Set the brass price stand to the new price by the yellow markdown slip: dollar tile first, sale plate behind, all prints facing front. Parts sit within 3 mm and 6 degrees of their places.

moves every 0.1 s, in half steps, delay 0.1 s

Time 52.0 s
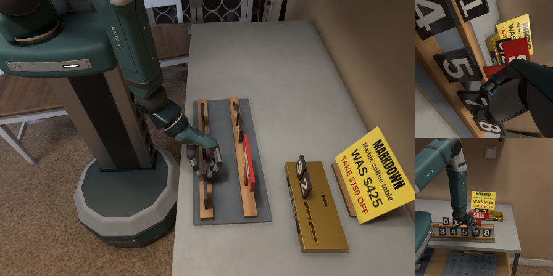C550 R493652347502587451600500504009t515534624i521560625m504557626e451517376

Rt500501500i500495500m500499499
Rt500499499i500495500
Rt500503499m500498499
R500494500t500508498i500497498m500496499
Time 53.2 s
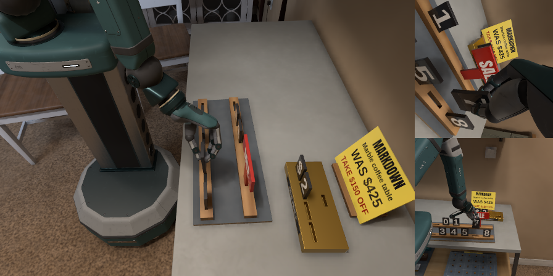C550 R494630347502587451600499504003t516536624i521555625m504554626e439499383

R566428471503502501500
R586454462504502500500
R597478457504502498500
R601494455504502498500
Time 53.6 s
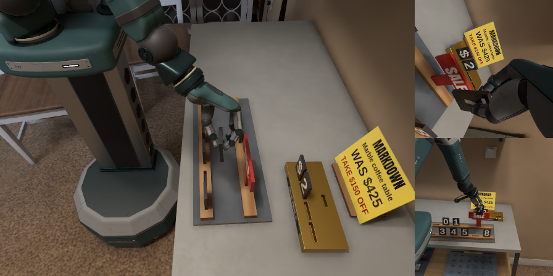C550 R507615342502588453600500503003t516536624i521555625m504554625e434494386

R601502457504502498500
R602506459504502498500
R602506459503502497500
R600514460503502497500
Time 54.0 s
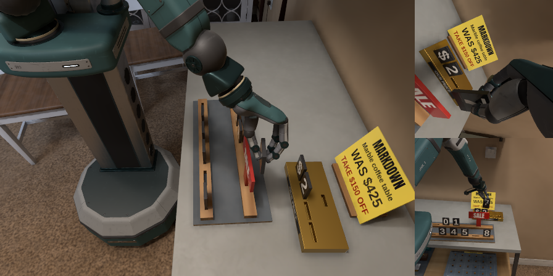C550 R529614332501590456600499502003t516536624i521555625m504554625e444504382

R599528461503502497500
R589548465503502497500
R572572470t500511497
R552590479501502497500
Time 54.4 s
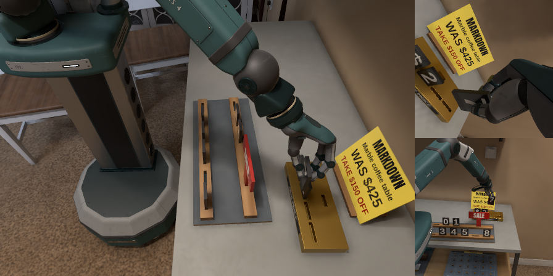C550 R551622323501591459600498500003t516536624i521555625m504554625e457528376

R530600489
R512594497
R503570501
R501540502
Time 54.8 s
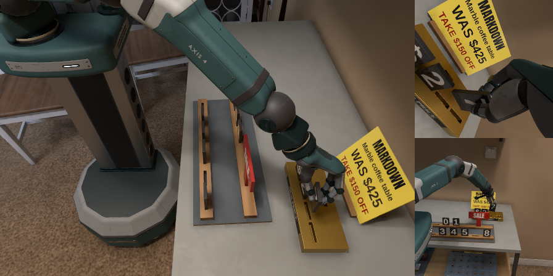C550 R557640320501592460600498499003t516536624i521555625m504554625e461543374

R501516502
hold
R498500501
hold
